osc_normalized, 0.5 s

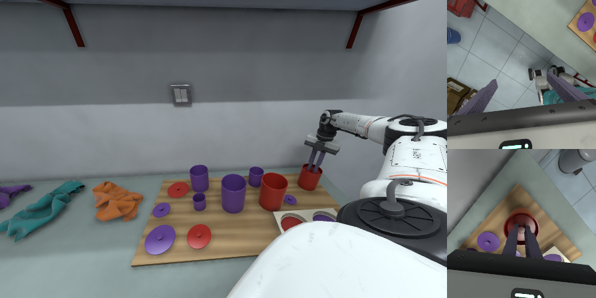R 201 -787 121, 0 0 -100, -99 10 0, 16. L 330 299 411, 0 0 -100, 0 -100 0, 128. Base. Head -47 31. Camera 131 -67 579, 58 -63 -51, -74 -68 0

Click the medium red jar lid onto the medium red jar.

[-0.001, 0.005, -0.036, 0.000, 0.000, 0.000, 0.50, 0.000, 0.000, 0.000, 0.000, 0.000, 0.000, -1.00, 0.000, 0.000, 0.000, 0.000, 0.000]
